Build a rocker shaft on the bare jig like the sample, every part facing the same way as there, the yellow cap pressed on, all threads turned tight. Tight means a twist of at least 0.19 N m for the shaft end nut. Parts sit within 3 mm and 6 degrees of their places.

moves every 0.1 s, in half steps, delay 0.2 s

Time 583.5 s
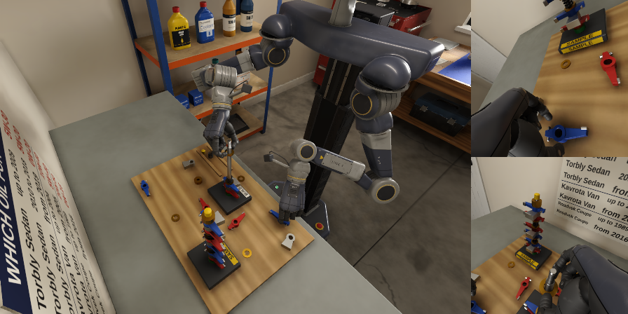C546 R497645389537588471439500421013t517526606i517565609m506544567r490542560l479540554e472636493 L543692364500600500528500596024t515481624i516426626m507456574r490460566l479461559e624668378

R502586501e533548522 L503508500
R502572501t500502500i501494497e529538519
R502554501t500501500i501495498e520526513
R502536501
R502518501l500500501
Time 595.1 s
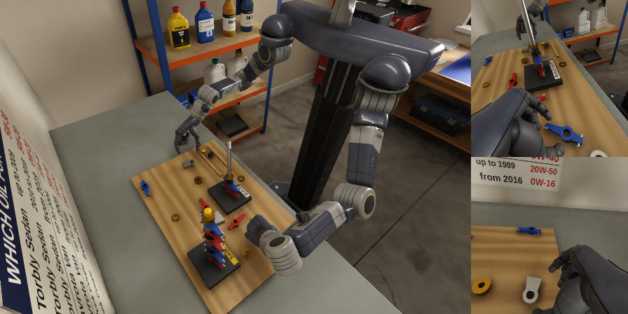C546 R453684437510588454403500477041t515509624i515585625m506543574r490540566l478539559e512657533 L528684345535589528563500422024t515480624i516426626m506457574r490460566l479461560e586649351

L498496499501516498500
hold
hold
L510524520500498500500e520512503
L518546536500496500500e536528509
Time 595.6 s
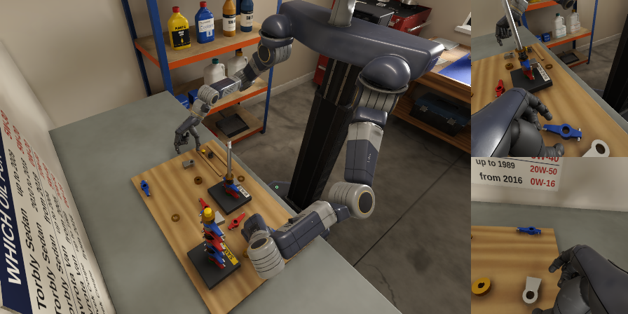C546 R453684437511588454403500477041t515509624i515585625m506543574r490540566l478539559e512657533 L528684345540588524551500414024t515480624i516426626m506457574r490460566l479461560e582644348

L522548531e532528514
L518538516
L512528507
L508518503
L503508502
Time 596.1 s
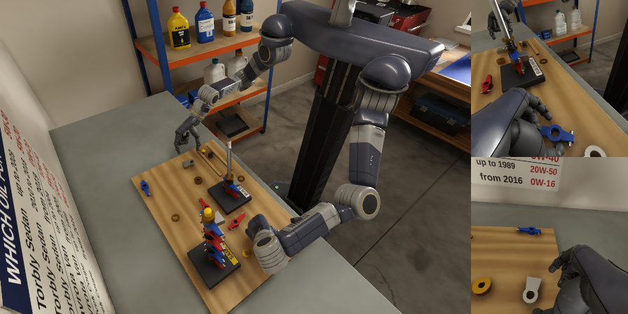C546 R453684437510588454403500477041t515509624i515585625m506543574r490540566l478539559e512657533 L531694351540588525553500415024t515480624i516426626m506457574r490460566l479461560e588649350

L502502501
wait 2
Lt500496500i500504500
Li500505500
Lt500496501i500505500
Lt500497501i500505500
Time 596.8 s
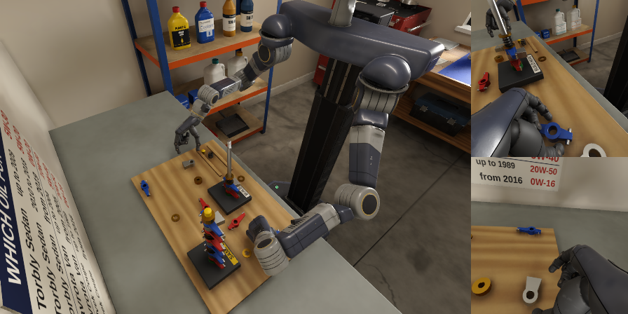C546 R453684437511588454403500477041t515509624i515585625m506543574r490540566l478539559e512657533 L532696351540588525553500415022t515479624i516427626m506457574r490460566l479461560e588650351

Lt500496500i500505500
Lt500494500i500506500
Lt500494500i500506500
Lt500499500i500504500
Lt500496498i500505498
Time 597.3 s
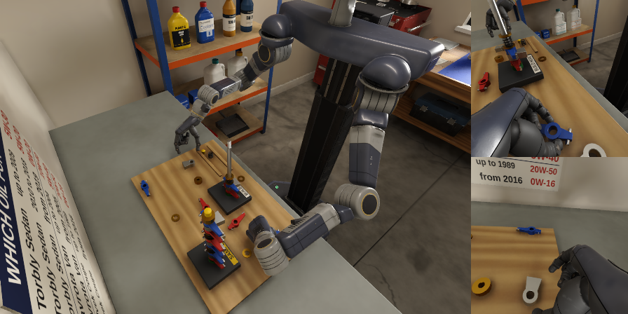C546 R453684437511588454403500477041t515509624i515585625m506543574r490540566l478539559e512657533 L532696351540588525553500415013t515473625i516434626m506457574r490460566l479461560e588650351

Lt500491497i501509497m500500498r500500497l500500498
L502498501t501487496i501511496m500500497
L502490501m500500497r500500497l501500497
L502480501m500500497r500500497
L500470503499496502500i502511497m500500497l501499498e507492490
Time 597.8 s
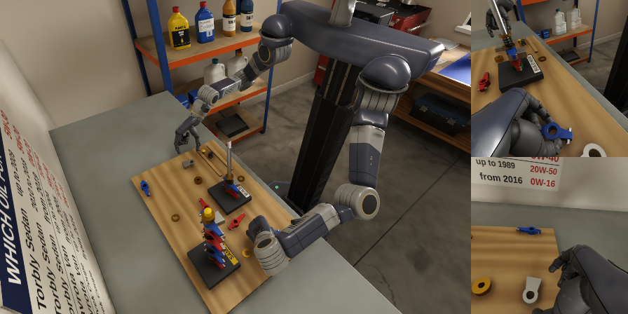C546 R453684437511588454403500477041t515509624i515585625m506543574r490540566l478539559e512657533 L532696351540588525553500415011t515472624i515436625m506456572r490460564l479461558e588650351

L498460506500492500500m500500497r500500497l500500498e515484483
L492448511500482500500e521482481
L484438518500472500500m500500497r500499497l500500498e525490486
L481436523500466500500e525502496
L478440526500464500500t500489498m500500497r500499497l500499498e520508503
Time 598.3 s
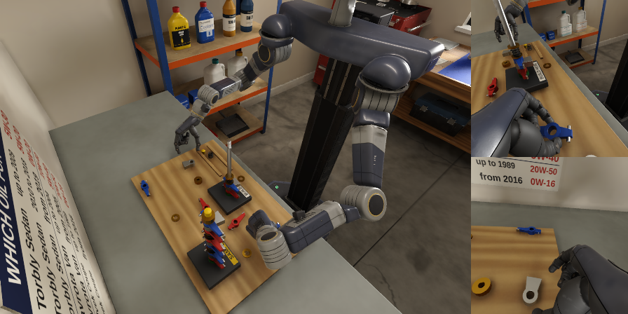C546 R453684437511588454403500477041t515509624i515585625m506543574r490540566l478539559e513657533 L530687352538589527559500419010t515471624i516436625m506456568r490460560l479460555e592648348

L479442529502464501500
L480446527502464501500m500499498r500499498l500499498
L479448525500464500500
L479448525501464498500
L481448526501464498500t501489497m500500499r499499499l500499499
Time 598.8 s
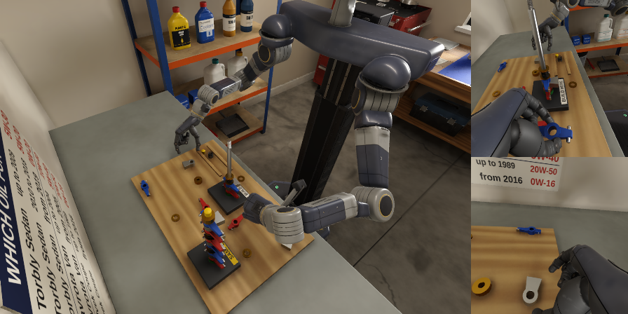C546 R453684437511588454403500477041t515509624i515585625m506543574r490540566l478539559e512657533 L523670360525589539584500446010t515471624i516436625m506456564r490458557l478459552e598650349

L482448524500462500500
L483448523502462501500
L485450524502464501500e507498498
L485448524500464500500
L486446522500464500500
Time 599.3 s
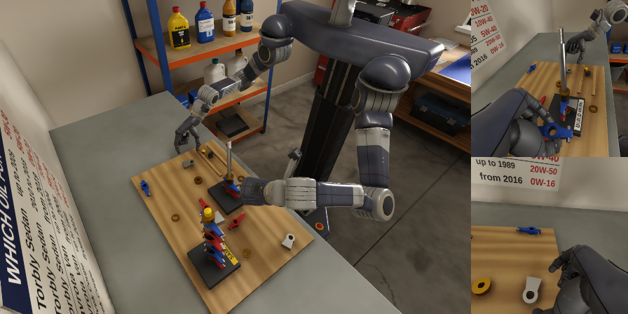C546 R453684437511588454403500477041t515509624i515585625m506543574r490540566l478539559e512657533 L517656366510588546598500478011t515471624i516436625m506455563r490457556l478458551e600652350

L487444520500464500500
L487444520500464500500
L487442520500464500500
L489440522500464500500
L489438522500464500500
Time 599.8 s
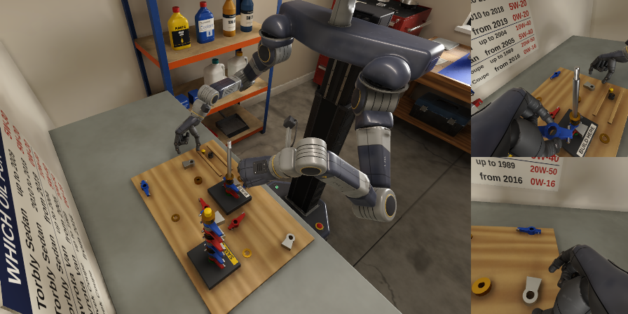C546 R453684437511588454403500477041t515509624i515585625m506543574r490540566l478539559e512657533 L512641372495589546599500512011t515471624i516436625m506455563r489457556l478458551e598647347

L488436526502464501500
L485438531502464501500e456444475
L480446537501468498500
L480466537501478498500
L482482531500488500500
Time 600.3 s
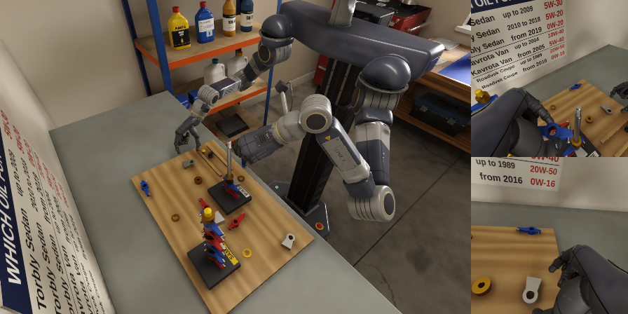C546 R453684437510588454403500477041t515509624i515585625m506543574r490540566l478539559e512657533 L508626378480588542591501541011t515471624i516436625m506455563r489457556l478458551e590638342

L490492517
L498496506
hold
hold
R500522483500502500500 L489502512
